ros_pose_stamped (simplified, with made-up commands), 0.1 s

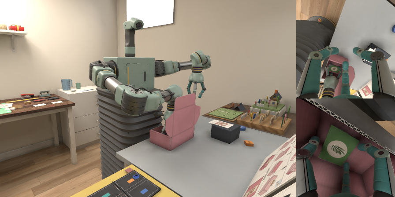R 354 38 824, 0 0 -100, -9 100 0, 91, tips 0 -78 146, 37 22 147, -32 21 146. L 306 301 1003, 0 0 -100, 50 87 0, 42, tips 0 30 147, 25 -14 147, -25 -15 146. Base. Camera 945 -629 1236, -74 63 -22, 64 76 1
right_pose: {position: {x: 0.3541, y: 0.0377, z: 0.8244}, orientation: {x: 0.044, y: -0.999, z: 0.000, w: 0.002}}
right_gripper: {position: 0.0906}
right_thumb: {thumb_x: 0.0000, thumb_y: -0.0784, thumb_z: 0.1463}
right_index: {index_x: 0.0366, index_y: 0.0218, index_z: 0.1466}
right_middle: {middle_x: -0.0325, middle_y: 0.0215, middle_z: 0.1459}
left_pose: {position: {x: 0.3062, y: 0.3013, z: 1.0028}, orientation: {x: 0.257, y: 0.966, z: -0.001, w: 0.000}}
left_gripper: {position: 0.0424}
left_thumb: {thumb_x: 0.0000, thumb_y: 0.0299, thumb_z: 0.1467}
left_index: {index_x: 0.0252, index_y: -0.0144, index_z: 0.1466}
left_middle: {middle_x: -0.0247, middle_y: -0.0147, middle_z: 0.1462}
base: {forward: 0.0000, left: 0.0000, turn_left: 0.000}

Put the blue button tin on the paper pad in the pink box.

right_pose: {position: {x: 0.3517, y: 0.0409, z: 0.8682}, orientation: {x: 0.044, y: -0.999, z: 0.000, w: 0.002}}
right_thumb: {thumb_x: 0.0000, thumb_y: -0.0788, thumb_z: 0.1458}
right_index: {index_x: 0.0368, index_y: 0.0218, index_z: 0.1466}
right_middle: {middle_x: -0.0319, middle_y: 0.0210, middle_z: 0.1457}
left_pose: {position: {x: 0.3497, y: 0.3427, z: 0.9864}, orientation: {x: 0.223, y: 0.975, z: -0.001, w: 0.000}}
left_gripper: {position: 0.0733}
left_thumb: {thumb_x: 0.0000, thumb_y: 0.0446, thumb_z: 0.1467}
left_index: {index_x: 0.0394, index_y: -0.0228, index_z: 0.1465}
left_middle: {middle_x: -0.0386, middle_y: -0.0221, middle_z: 0.1461}
base: {forward: 0.0003, left: 0.0001, turn_left: 0.000}
